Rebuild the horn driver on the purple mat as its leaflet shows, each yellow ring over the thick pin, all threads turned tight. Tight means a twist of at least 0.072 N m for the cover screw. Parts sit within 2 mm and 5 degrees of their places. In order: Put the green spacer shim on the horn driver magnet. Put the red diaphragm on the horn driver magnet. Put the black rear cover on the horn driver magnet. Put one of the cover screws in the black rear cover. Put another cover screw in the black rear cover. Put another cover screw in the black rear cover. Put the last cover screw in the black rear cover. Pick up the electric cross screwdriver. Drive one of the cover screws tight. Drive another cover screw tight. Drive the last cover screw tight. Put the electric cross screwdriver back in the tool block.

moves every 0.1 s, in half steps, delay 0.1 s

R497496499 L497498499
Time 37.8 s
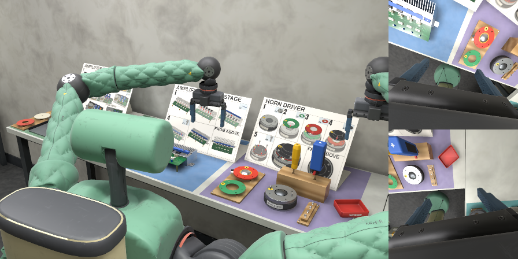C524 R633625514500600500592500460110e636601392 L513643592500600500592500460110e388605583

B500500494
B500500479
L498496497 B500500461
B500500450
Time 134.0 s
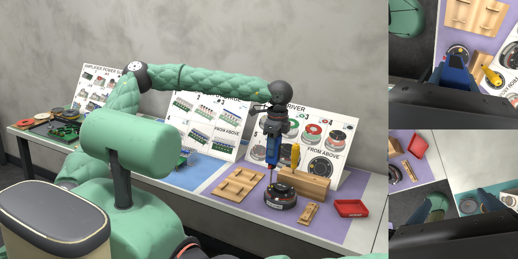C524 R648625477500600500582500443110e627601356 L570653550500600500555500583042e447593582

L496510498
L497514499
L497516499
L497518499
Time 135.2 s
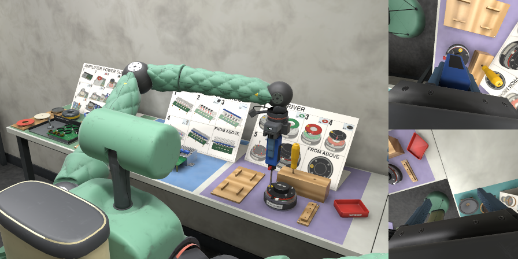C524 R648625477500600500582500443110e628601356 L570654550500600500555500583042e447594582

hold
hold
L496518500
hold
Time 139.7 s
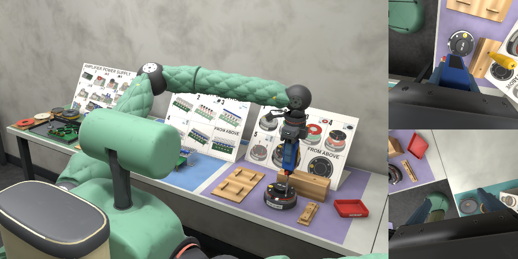C524 R648625477500600500582500443110e628601356 L582653541500600501556499583042e461593577

L497516499
hold
L497514499
hold
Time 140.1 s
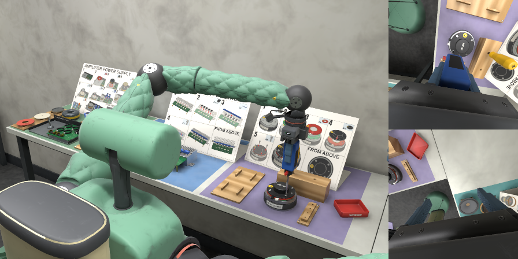C524 R648625477500600500582500443110e627601356 L583654541500600500556500583042e461594577

hold
L497516499
hold
hold
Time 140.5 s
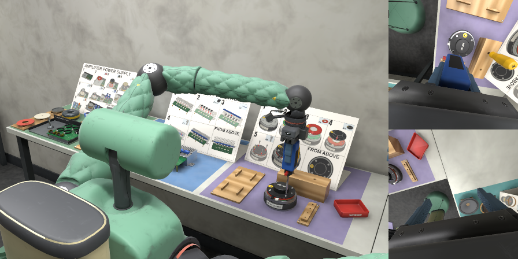C524 R648625477500600500582500443110e627601356 L583654541500600500556500583042e461594577

hold
L496516498
hold
L497516499
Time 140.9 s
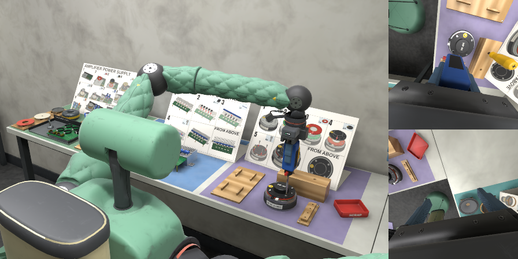C524 R648625477500600500582500443110e627601356 L582654540500600501556499583042e461594577

L497516499
L497516499
hold
L497516499
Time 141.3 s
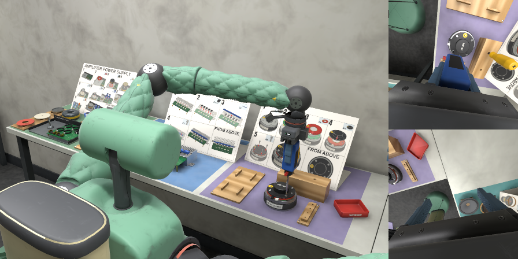C524 R648625477500600500582500443110e627601356 L583654541500600501556500583042e461594577

hold
L497516499
L496518498
hold
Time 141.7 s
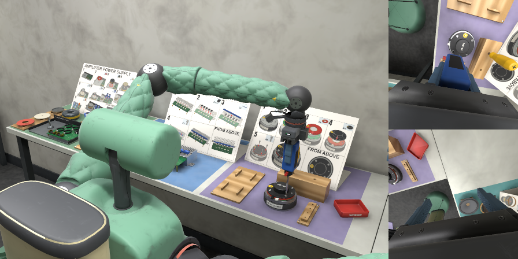C524 R648625477500600500582500443110e627601356 L583654541500600500555500584042e461594577

hold
hold
hold
hold
